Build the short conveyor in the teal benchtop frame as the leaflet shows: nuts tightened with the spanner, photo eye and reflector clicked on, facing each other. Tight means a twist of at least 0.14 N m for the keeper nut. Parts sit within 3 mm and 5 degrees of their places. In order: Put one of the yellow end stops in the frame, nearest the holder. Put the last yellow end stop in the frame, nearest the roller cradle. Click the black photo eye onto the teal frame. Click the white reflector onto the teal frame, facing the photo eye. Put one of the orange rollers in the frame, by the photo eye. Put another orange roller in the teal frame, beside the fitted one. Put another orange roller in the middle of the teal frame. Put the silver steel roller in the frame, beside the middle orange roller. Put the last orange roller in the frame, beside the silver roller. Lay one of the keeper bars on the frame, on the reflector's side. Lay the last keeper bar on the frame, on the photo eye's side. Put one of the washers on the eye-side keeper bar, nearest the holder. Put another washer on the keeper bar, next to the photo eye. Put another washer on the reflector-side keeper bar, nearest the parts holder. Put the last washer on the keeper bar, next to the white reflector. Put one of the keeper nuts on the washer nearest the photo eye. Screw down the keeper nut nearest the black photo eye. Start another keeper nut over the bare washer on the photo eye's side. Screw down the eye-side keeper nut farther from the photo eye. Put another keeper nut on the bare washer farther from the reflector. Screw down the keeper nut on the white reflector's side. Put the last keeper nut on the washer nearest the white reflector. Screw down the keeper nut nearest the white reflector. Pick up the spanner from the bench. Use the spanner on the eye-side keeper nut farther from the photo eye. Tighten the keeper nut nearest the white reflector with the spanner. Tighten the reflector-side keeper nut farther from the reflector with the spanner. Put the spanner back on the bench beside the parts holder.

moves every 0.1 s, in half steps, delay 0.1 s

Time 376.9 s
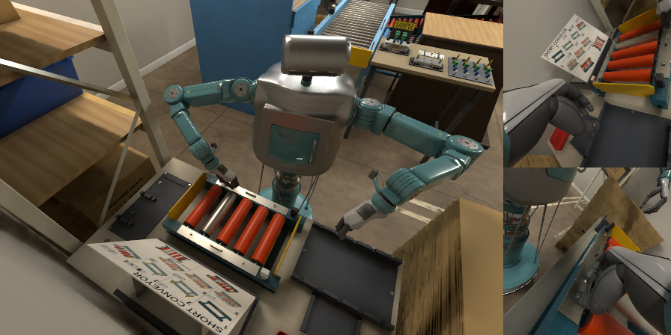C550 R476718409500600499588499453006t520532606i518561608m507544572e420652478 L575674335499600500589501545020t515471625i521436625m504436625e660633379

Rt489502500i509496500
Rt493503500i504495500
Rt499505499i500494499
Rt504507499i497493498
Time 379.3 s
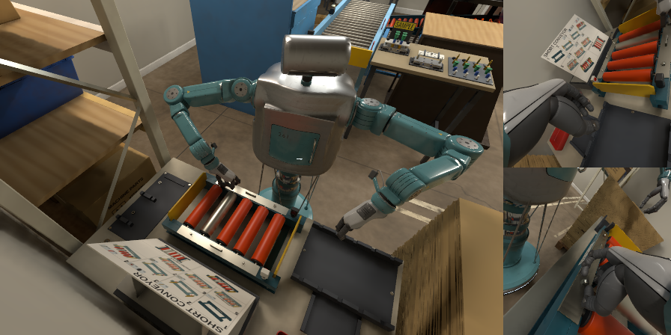C550 R476718409500600499588499453002t508534606i529558608m507544572e420653478 L575674335499600500589501545020t515471625i521436625m504436625e660633379

Rt505504500
Rt505503499i497496498
Ri496497498
Rt506503498i495497498
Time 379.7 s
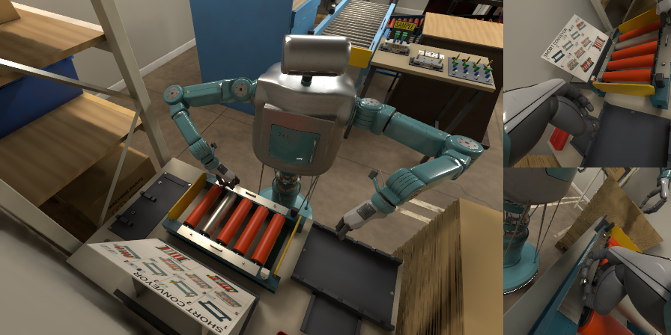C550 R476718408500600499588499453000t510537606i527555608m507544572e420652478 L575674335499600500589501545020t515471625i521436625m504436625e660633379

Rt507503498
Rt508503498i496496497
Rt508504498i496496498
Rt508504497
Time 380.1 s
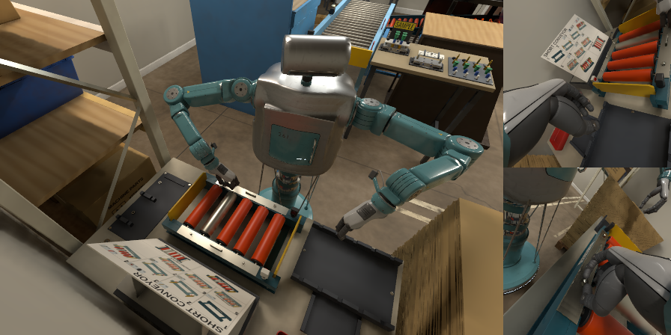C550 R476718408500600499588499453001t512535607i522557609m507544572e420653478 L575674335499600500589501545020t515471625i521436625m504436625e660633379

Rt508504498
Rt505499499i499501499
Rt505498499i499504499
Rt504497499i500505499
